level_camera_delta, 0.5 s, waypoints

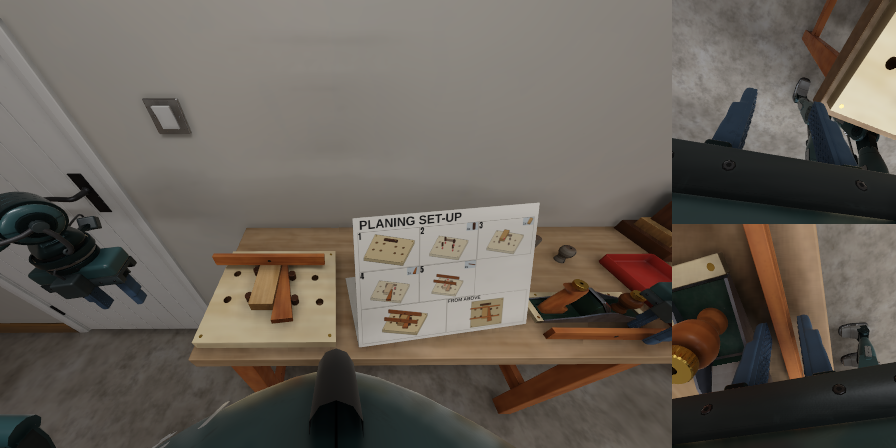R 709 525 225, 1 100 2, -1 2 -100, 26. L -422 403 236, 0 100 0, 98 0 17, 50. Base. Head 0 41. Camera 555, 0 66 75, 100 0 0

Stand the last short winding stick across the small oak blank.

R500503500500500500474 L500500500 B500500500
